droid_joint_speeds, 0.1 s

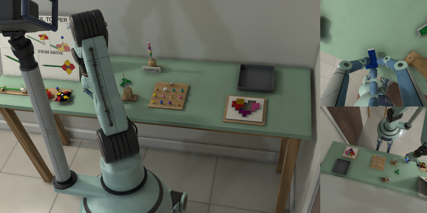R joints -37 18 117 -11 35 136, 322 255 45, 1 1 -100, -1 -100 -1, 20, tips 0 -18 147, 15 9 146, -16 10 146. Torso joints 155. Base. Camera -732 -447 1239, 63 25 -73, 24 -96 -12

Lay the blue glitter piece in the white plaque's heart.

[0.00, 0.00, 0.00, 0.00, 0.00, 0.00, 0.87, 0.000, 0.000, 0.000, 0.000, 0.000, 0.000, 0.000, 0.000, 0.000, 0.000, 0.000, 0.000, 0.00]
